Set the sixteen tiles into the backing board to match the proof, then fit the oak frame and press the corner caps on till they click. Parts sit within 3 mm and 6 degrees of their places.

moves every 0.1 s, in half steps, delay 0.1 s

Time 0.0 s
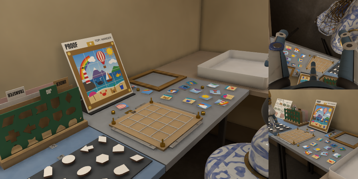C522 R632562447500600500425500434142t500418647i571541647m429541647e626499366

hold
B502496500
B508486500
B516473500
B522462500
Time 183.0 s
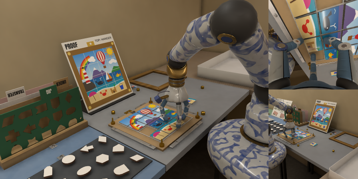C522 R533616457500600500495500600063t500460647i536521647m468519647e552517387

R522468552500534500500i497498500e479504526
R538478588500564500500e450516555
R547490609500586500500i498499500e433524581
R549496614500594500500e432532593
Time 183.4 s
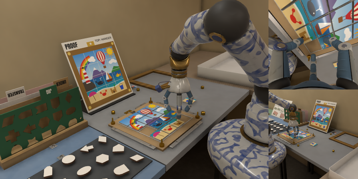C522 R537611468499600500521500598062t500461647i535520647m467520647e547517394

R550500611501598498500e438538600
R548502610501598498500e449540605
R547502609502594501500e460542609
R547506607502586501500e470542611
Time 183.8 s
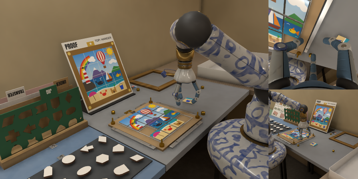C522 R548610492500600499581501559062t500461647i534520647m467520647e534525416

R540512589503566499500
R527518562503542499500
R514518534502520501500
R506516513502506501500
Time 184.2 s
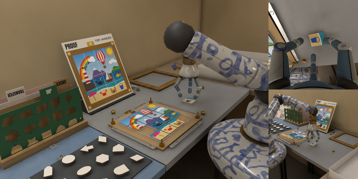C522 R557613511500600499599500513062t500461647i534520647m466520647e530532437

R499512502t500502500i499499500m501499500
R498506499502500501500t500504500i495497499m505497499
Rt500502500i498499500m502499500
Rt500502500i497499500m502498500
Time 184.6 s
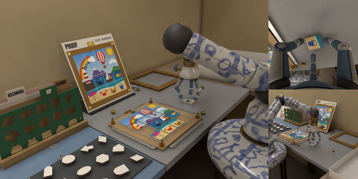C522 R557615513500600500600500510059t500463647i533519647m467519647e530533439

Rt500505499i494496499m506496499
Rt500501500i498499500m502499500
Rt500505499i494497498m506497498
Rt500499501i502501501m498501501
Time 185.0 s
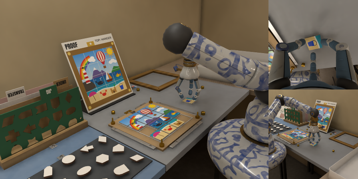C522 R557615513500600500600500510047t500467646i527516646m473516646e530533439

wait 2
Rt500499500i501501500m498501500
R500504500
R501512498
R501516498
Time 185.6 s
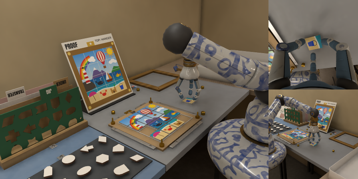C522 R557616513500600500600500510052t500466647i530517647m470517647e530533439

R500514500
R500510500
R500506500
hold
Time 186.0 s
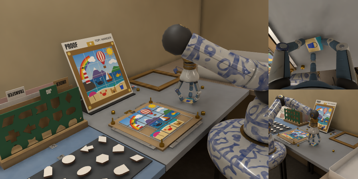C522 R557619513500600500600500510053t500466647i529517647m470517647e530535439

hold
Rt500503500i498498500m502499500
R500500500t500505500i496497500m504498500
Rt500505500
Rt500505500i496498500m504498500
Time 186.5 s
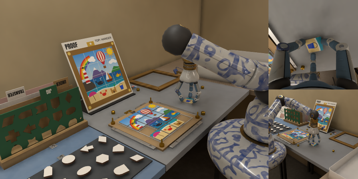C522 R557619513500600500600500510049t500468647i528516647m471516647e529535439

Rt500501500i499500500m501499500
Rt500504499i495498499m504497499
Rt500507498i491495497m509495497
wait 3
R500484496500498500500e499498491
R497466486500490500500
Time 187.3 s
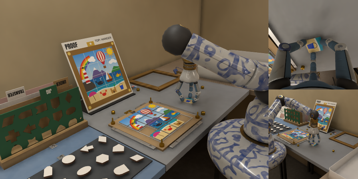C522 R557619513500600500600500510045t500470647i527516647m473516647e529535440

R485464453500462500500
R473472418500430500500
R468484403500412500500e524456398
R469494406500406500500
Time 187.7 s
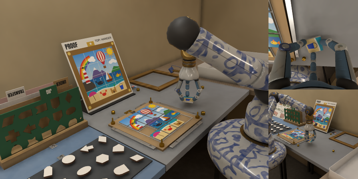C522 R553612500499600501590501544045t500470647i527516647m473516647e532528428

R469498410499402497500
R471498411499404497500e549458421
R470500413498410499500e551464426
R472502415498418499500e554468431
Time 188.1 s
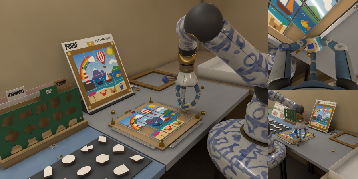C522 R546612481500600501539499592045t500470647i527516647m473516647e541519408

R478500431498436499500e547476448
R483500450498458499500
R490506472498480499500
R496510490
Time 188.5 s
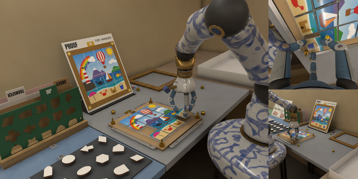C522 R542612468500600501497499600045t500470647i527516647m473516647e550514395

R499508497
R500504500499500502500
hold
hold
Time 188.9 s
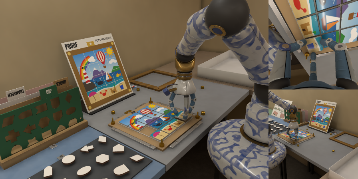C522 R542614467499600500496500600045t500470647i527516647m473516647e551513395

R501506503
R501514503
R502514501
R500510500
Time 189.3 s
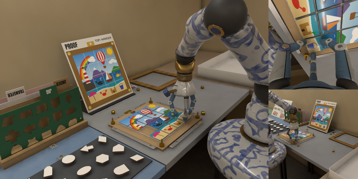C522 R542616467499600500496500600045t500470647i527516647m473516647e550514396

R500506500
R500504500
hold
hold
Rt500506498i492495497m508495497
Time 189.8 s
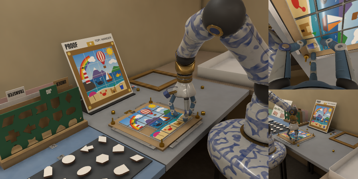C522 R542617467499600499496501600045t500470647i527516647m473516647e549514397

Rt500501498i497498498m503497498
Rt500496499i502501499m498500499
Rt500495500i504502500m497501500
Rt500494501m496502500
Ri505502500
Rt500494501i505502500
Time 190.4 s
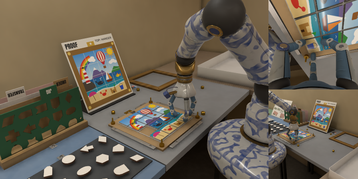C522 R542617467499600500497500600049t500468646i528516646m471517646e549514397

Rt500494501i506503501
R500498500t500491501i508504501m497502500
R500494500t500494501i507504501
R500488500t500499500
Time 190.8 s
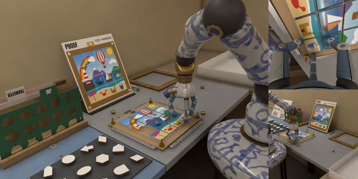C522 R542617467499600500497500600059t500461647i532518646m469518646e549514397

R500480500t500502500i499500500
R500480500
R500484500501498498500
Ri498499500
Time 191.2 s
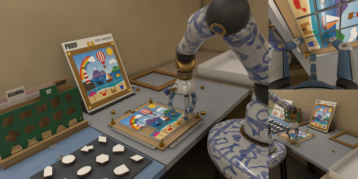C522 R542613467499600500497500600064t500460647i536521647m466520646e551513395

R499496502
hold
R500500500
hold
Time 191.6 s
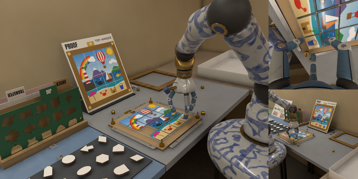C522 R542612467500600500496500600062t500461647i534520647m466520646e552513395

R500496500
R500484500e496490499
R500470500e494474498
R500458500e498460499
R500450500e505454498
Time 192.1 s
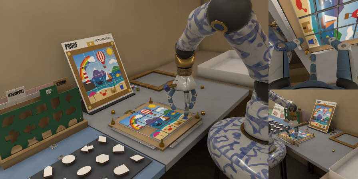C522 R542609467500600500496500600062t500461647i534520647m466520646e551510394

R500450500e505456498
R500456500e500460500
R500458500e500458500
R502458501e500458500
